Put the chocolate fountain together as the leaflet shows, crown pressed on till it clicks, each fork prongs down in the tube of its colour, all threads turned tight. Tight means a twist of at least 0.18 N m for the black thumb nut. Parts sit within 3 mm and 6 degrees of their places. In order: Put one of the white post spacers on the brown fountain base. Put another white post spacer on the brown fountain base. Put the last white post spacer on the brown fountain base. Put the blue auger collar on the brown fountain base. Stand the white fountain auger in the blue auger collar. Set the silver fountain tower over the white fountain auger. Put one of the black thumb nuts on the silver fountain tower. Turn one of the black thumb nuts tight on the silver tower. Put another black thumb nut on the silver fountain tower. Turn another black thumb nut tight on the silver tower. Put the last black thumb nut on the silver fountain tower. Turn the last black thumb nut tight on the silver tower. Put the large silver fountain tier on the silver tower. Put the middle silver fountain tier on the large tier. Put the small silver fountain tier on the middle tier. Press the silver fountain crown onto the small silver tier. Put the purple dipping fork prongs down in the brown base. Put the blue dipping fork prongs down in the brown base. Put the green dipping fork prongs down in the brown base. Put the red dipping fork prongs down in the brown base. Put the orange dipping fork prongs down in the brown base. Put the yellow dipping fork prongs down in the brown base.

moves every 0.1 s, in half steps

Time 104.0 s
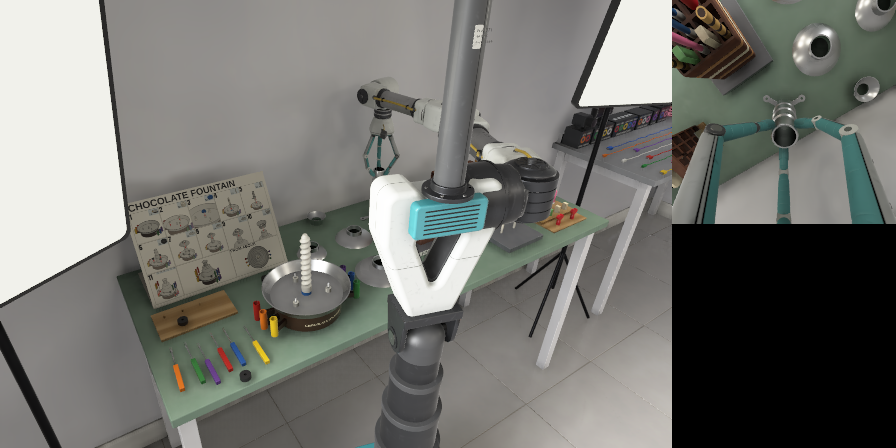C531 R542680635500600500414500552035t500478699i521511699m478512699e583607552

R501494494m519489494
R501486494
R500476496t500512497m519489494
R498466495t500513496i481491494m521488493
R485458490t500515496i479489493m523487492
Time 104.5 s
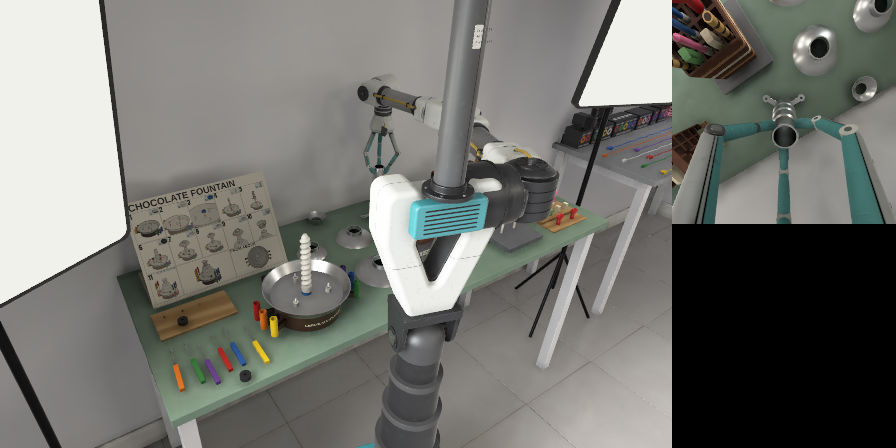C531 R542677635500600500414500552034t500479698i520511699m478512699e583605552

R467452482500498500500t500517494i476488491m526485490
R438446471500494500500t500518494i475487490m527485489
R408440459500490500500
R386436443500488500500t500517495e439466487
R372430431500486500500
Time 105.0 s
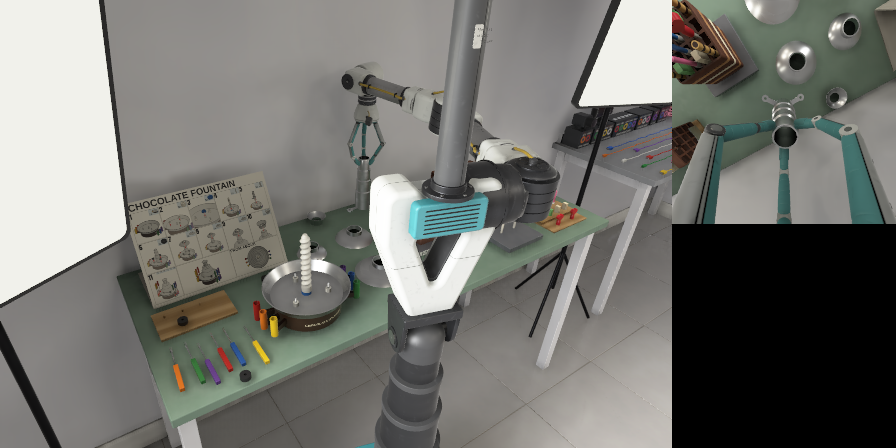C531 R525666629500600500412500547033t500479698i520511699m478513699e576600551

R371428419500486500500i474488490
R373428411500484500500
R379428405500484500500
R385426397500482500500e458464482
R393426387500482500500e464458483
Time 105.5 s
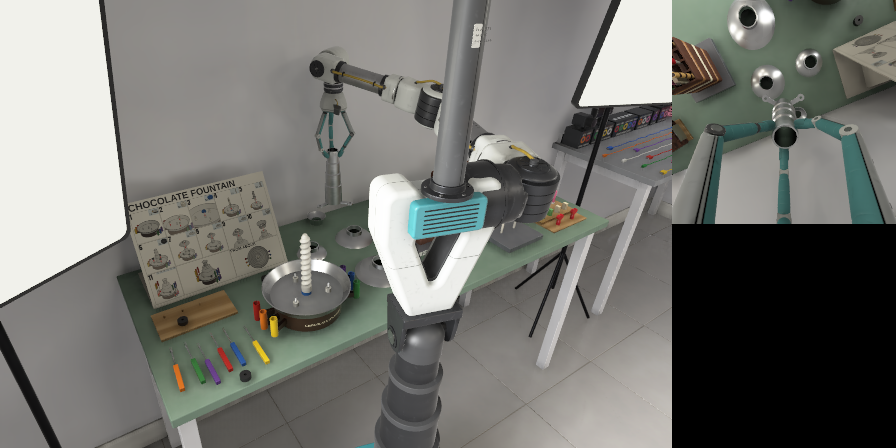C531 R498651610500600500407500536033t500479698i520512699m478513699e566593548

R401426380500482500500
R409426374500482500500
R418426369500482500500
R429428362497480501500
R439428356497480501500t500516495i473489490m528485489e485460485
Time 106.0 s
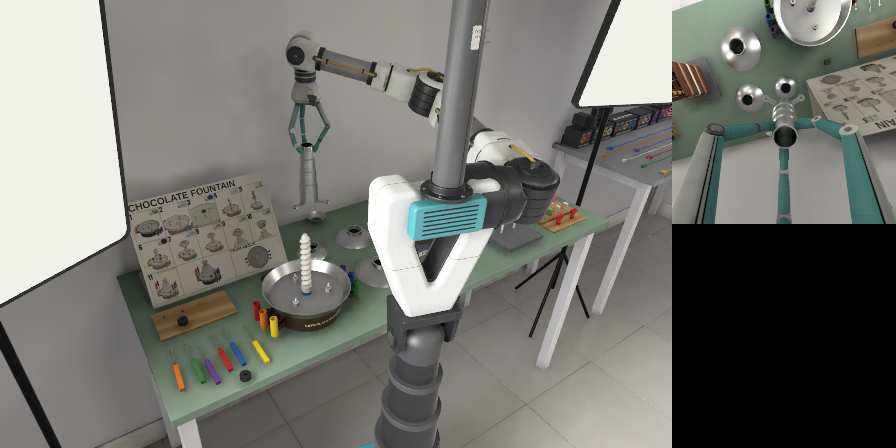C531 R480636583500600500402500522033t500479698i520512699m478513699e562584545

R450430353497480501500e494440481
R462432348500480500500e497434480
R473434344500482500500m527485490e502434479
R484438341498482499500e507430474
R495442341498482499500e512432474
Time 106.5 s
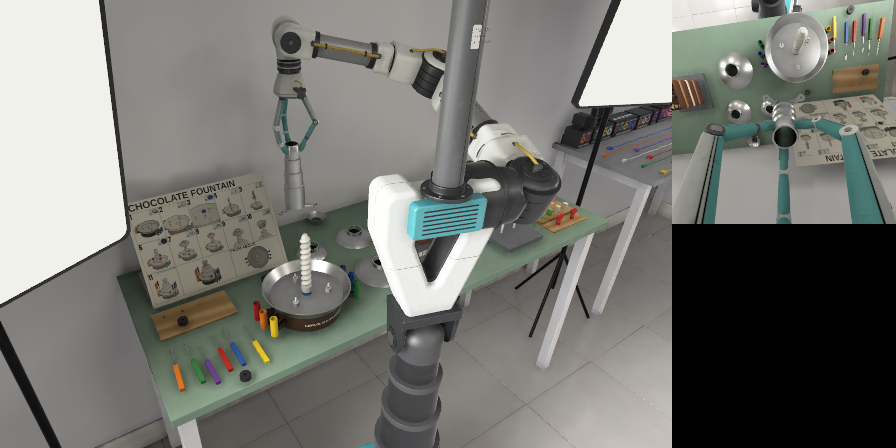C531 R473622550500600501400500508034t500479698i520512699m478512699e562571540

R508446338498482499500e512442477
R518452337497482501500e514454483
R529458338497484501500e516458484
R535468351498486499500m528486489
R540478367498486499500
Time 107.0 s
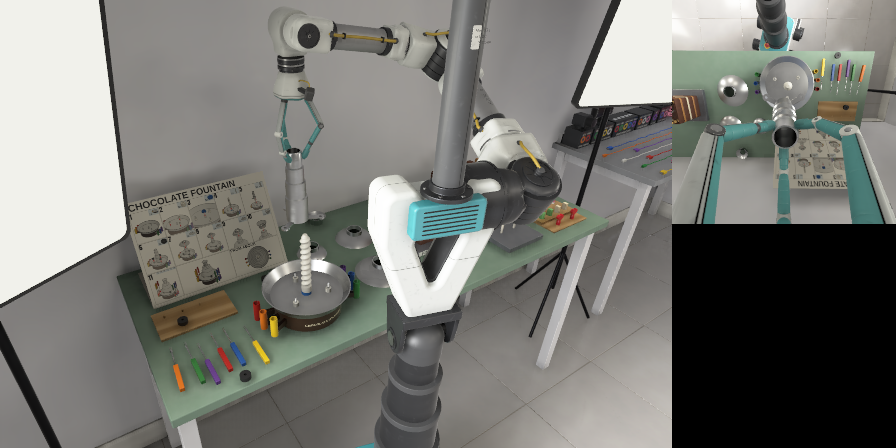C531 R478614516500600501400500496034t500479698i520512699m478512699e565559536

R536492396498490499500
R526504430498494499500
R515510460498496499500
R506506481
hold
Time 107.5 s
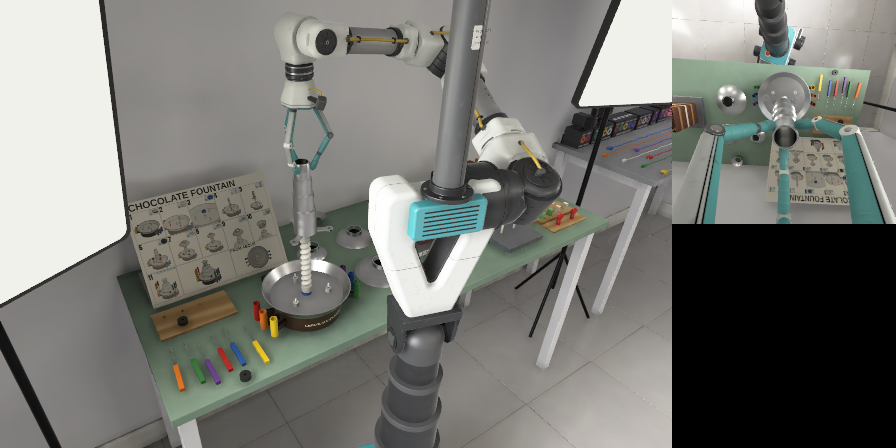C531 R483615505500600500400500491034t500479698i520512699m478513699e567557535

R498498495
hold
hold
hold
Rt500515496m529487489
hold
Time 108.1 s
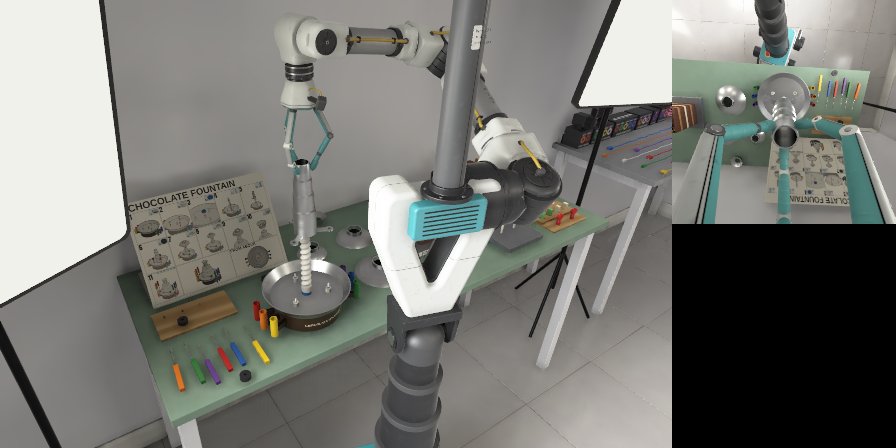C531 R483615504500600500400500491034t500479698i520512699m478513699e567557535

hold
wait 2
R496498498
R497498501
hold
Rt499515496i472489490
